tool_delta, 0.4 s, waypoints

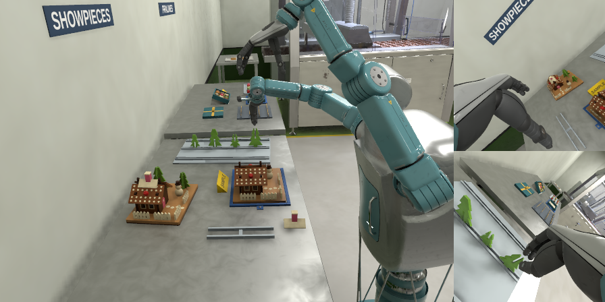R 102 553 1656, 2 100 -3, -1 3 100, 14, tips 15 32 124, 21 61 125, 4 62 125. L 89 187 1027, -6 100 0, 100 6 -5, 96, tips 15 12 123, 21 -106 124, 4 -106 125. Base. Camera 711, -2 39 92, 100 6 0

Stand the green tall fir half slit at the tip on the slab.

R499521517497502514499t500500500i500500500m500500501 L500500500 B500500500
